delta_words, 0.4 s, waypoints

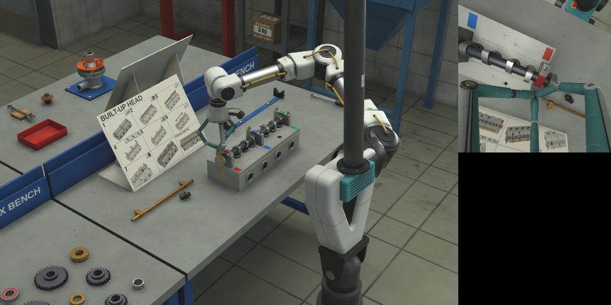R -55 1266 1945, -1 100 0, -71 0 -70, 4, tips 0 -7 165, 7 5 167, -8 5 167. Base. Camera 1388, -1 54 84, 100 2 0

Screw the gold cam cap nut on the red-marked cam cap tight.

R down 1 cw 63 close 4t500504498i488494492m511494492 B500500500
